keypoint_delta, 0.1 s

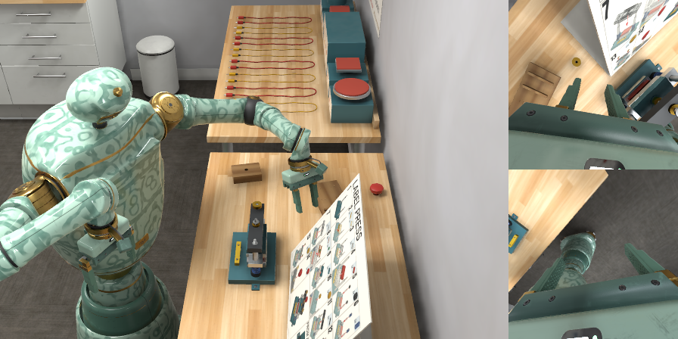R -345 1004 955, 0 100 0, -55 0 -84, 110. L 122 1199 1382, 14 95 -28, -88 -1 -48, 45. Base. Camera 2147, -2 61 79, 100 3 0

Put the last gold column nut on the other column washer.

R500500500 L520549502531491478521489494 B500500500
